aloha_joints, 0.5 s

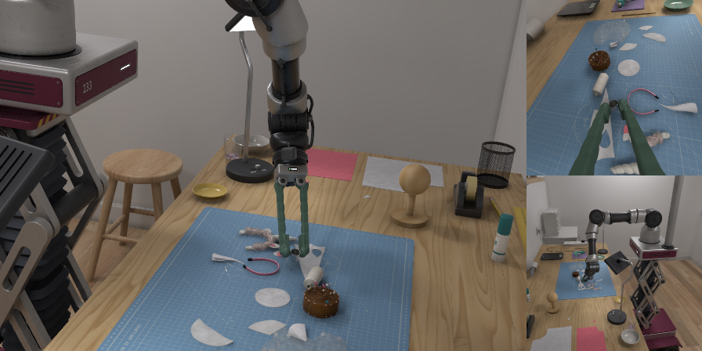R joints 4 86 32 95 -105 71 -11, 544 10 35, 22 -61 -76, -94 -34 0, 16. Torso joints 364. Camera 703 -1132 640, -18 91 -37, 97 22 7
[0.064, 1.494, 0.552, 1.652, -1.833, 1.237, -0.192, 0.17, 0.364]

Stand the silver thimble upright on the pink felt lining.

[-0.089, 1.581, 0.472, 1.528, -1.797, 1.407, -0.130, 0.11, 0.363]
